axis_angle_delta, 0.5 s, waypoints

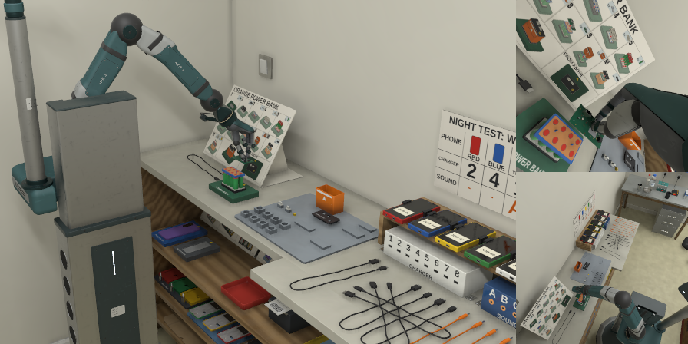R -68 -534 140, -21 0 -98, 3 -100 0, 0, tips 14 38 125, 16 55 126, 6 45 65. Base. Camera -1896 616 960, 77 -51 -38, -55 -84 0

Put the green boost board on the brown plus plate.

position: 0.9 2.3 -1.2; rotation: -0.37 -0.60 -0.71 1.6; thumb: 0.1 0.7 -0.2; index: 0.1 -0.6 -0.2; middle: 0.0 0.0 0.0
base: 0.0 0.0 0.0
